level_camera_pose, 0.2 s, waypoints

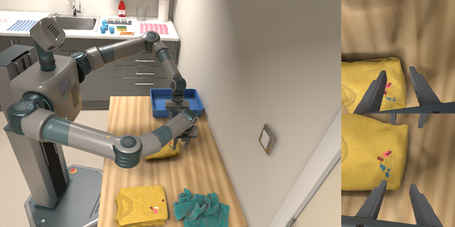R 130 944 955, -3 97 25, 99 0 13, 50. L 109 944 1106, 3 97 -25, 99 0 13, 50. Base. Camera 1798, 5 61 79, 100 -8 0
R533736489497597525599500513050 L527736527503597475599500513050 B500500500

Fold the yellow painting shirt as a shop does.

R532729484497597526599500513050 L526729530503597475599500513050
